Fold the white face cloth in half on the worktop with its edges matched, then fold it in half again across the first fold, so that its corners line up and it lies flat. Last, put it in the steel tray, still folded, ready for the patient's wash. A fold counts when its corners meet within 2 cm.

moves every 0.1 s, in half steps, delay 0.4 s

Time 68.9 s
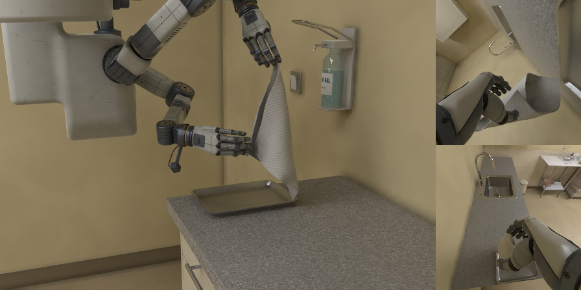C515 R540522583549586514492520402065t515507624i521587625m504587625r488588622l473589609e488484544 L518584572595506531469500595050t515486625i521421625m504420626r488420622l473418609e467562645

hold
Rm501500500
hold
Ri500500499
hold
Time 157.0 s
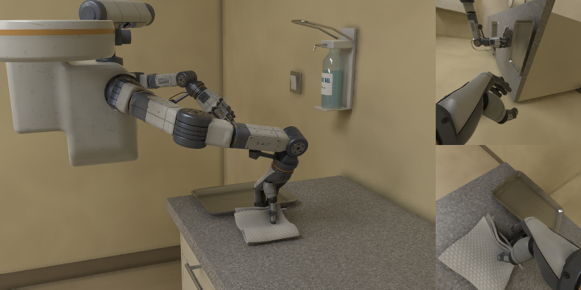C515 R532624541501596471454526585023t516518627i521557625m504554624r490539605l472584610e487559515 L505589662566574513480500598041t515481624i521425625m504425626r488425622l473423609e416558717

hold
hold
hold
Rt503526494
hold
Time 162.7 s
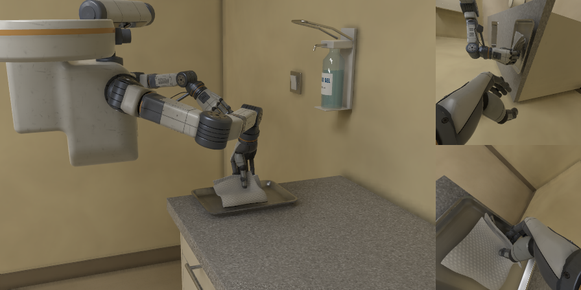C515 R518621597512593465469537588014t518528627i521558626m504554624r490541606l472561609e498564533 L505589662566574513480500598041t515481624i521425625m504425626r488425622l473423609e416557717

R502498494502496501500
R503496490504494501500e498490491
R504498487502492501500
R505500485502492501500
R507502483502492501500
R507502483500494500500
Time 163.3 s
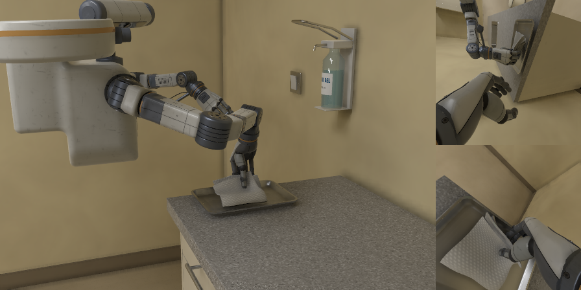C515 R519621597513593466467536587014t518528627i521559626m504554625r490541606l472561609e498564533 L505589662566574513480500598041t515481624i521425625m504425626r488425622l473423609e416558717

R505502483500494500500
R505502483500494500500
hold
hold
hold
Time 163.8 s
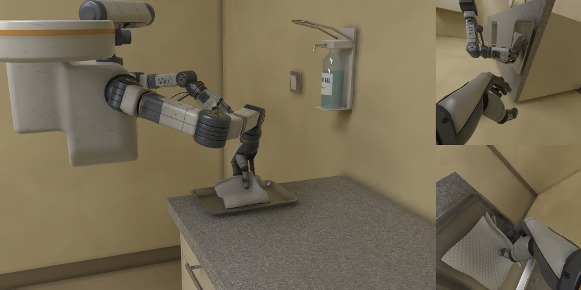C515 R520621594515594468462535585013t518528627i521559626m504554624r490540606l472561609e497563531 L505589662566574513480500598041t515481624i521425625m504425626r488425622l473423609e416558717

Rt499505498
Rt497489498
Rt495476498
hold
hold
hold
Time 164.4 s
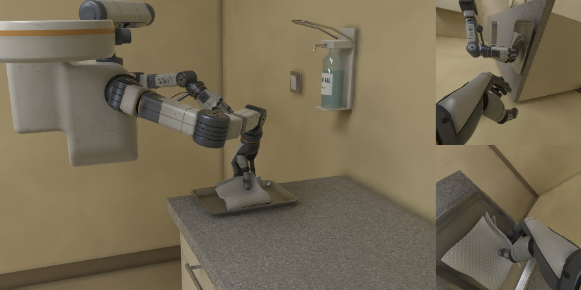C515 R520621592516594468460535584016t518523626i521555625m504553624r490539605l472561609e497562530 L505589662566574513480500598041t515481624i521425625m504425626r488425622l473423609e416558717

R501498498500498500500
hold
R502500501
hold
hold
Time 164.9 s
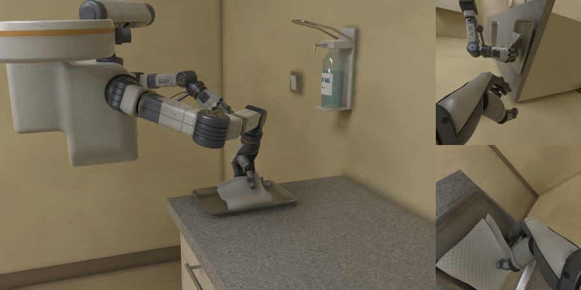C515 R520621592516594468459535584032t514503625i520550623m504552623r490537604l472561609e497562530 L505589662566574513480500598041t515481624i521425625m504425626r488425622l473423609e416558717

hold
R495500509
R490500518500502500500
R489498524
R491498524
R491498524498500501500
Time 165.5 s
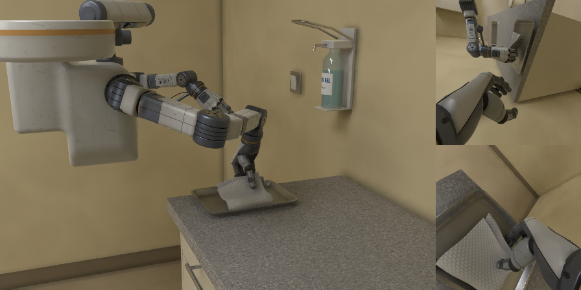C515 R521621592516594468459535584032t514503625i520550623m504552623r490537604l472561609e497562530 L505589662566574513480500598041t515481624i521425625m504425626r488425622l473423609e416558717

R491498522
R491496522500500500500
R491496524
R491494524
R493492523
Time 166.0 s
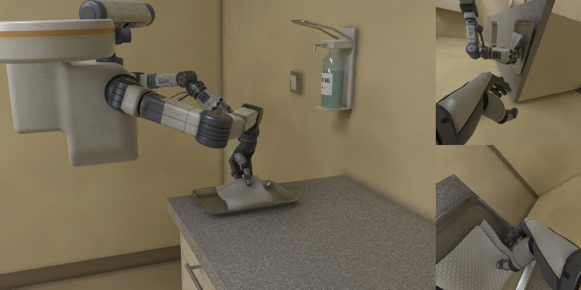C515 R518621598515593467460536584032t514503625i520550623m504552623r490537604l472561609e499563535 L505589662566574513480500598041t515481624i521425625m504425626r488425622l473423609e416558717

R494488521
R492486519
R493482517
R496478513502500501500
R497476510
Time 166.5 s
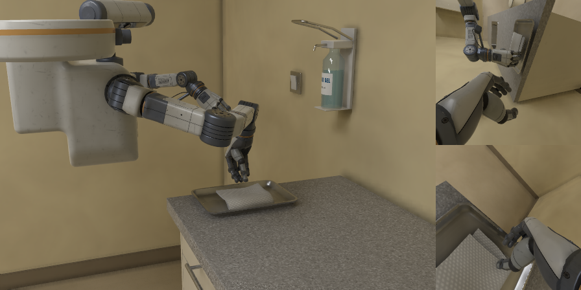C515 R516619604515593467460536584032t514503625i520550623m504552623r490537604l472561609e501564539 L505589662566574513480500598041t515481624i521425625m504425626r488425622l473423609e416558717

R498476508
R498476508502500501500
R498478508
R498486506
hold
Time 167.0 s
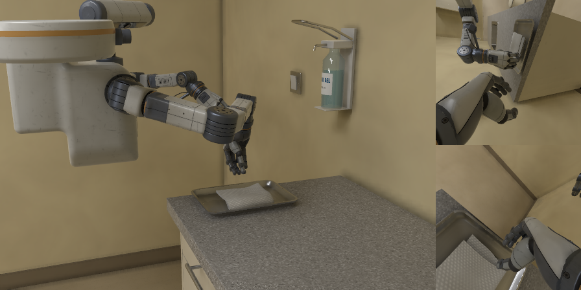C515 R514614608515594468460535584032t514503625i520550623m504552623r490537604l472561609e502562541 L505589662566574513480500598041t515481624i521425625m504425626r488425622l473423609e416558717

hold
hold
R490502484501500498500
R478504468501500496500
R471504458504500495500
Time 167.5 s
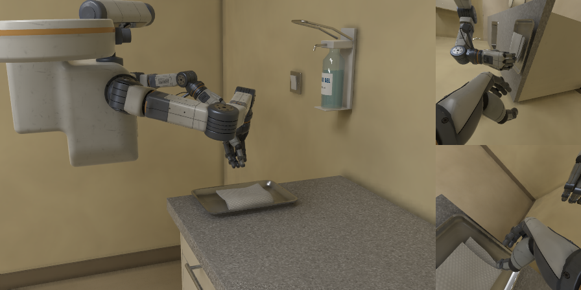C515 R514610610515594469460534585032t514503625i520550623m504552623r490537604l472561609e503561542 L505589662566574513480500598041t515481624i521425625m504425626r488425622l473423609e416558717

R468504455504500493500e475490444
R464504452504500493500
R465504450504500493500
R463504449504500493500
R465506450504500493500
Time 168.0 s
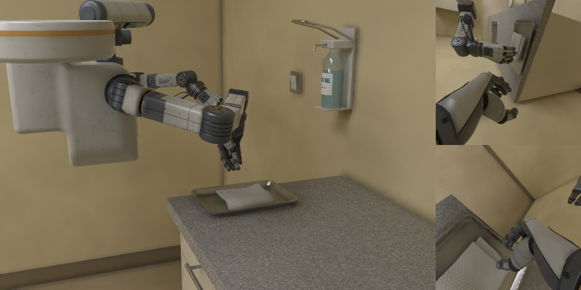C515 R509610603518594471461534585032t514503625i520550623m504552623r490537604l472561609e500561535 L505589662566574513480500598041t515481624i521425625m504425626r488425622l473423609e416558717

R469514451502502494500
R472522454501502496500
R479534460
R486542469
R493540481
